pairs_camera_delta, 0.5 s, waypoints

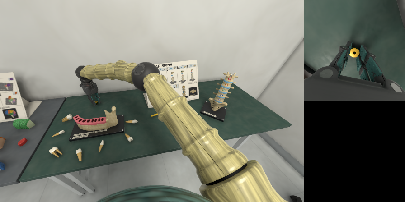R -423 1 859, 0 77 64, 65 -49 59, 25. Base. Head -6 40. Camera 582, 0 -76 -65

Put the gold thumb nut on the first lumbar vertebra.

position x=+15 y=-38 z=-38 rotation rx=+0.0 ry=-2.6 rz=-1.6 grip=-25 | base forward=+0 left=+0 turn_left=+0.0
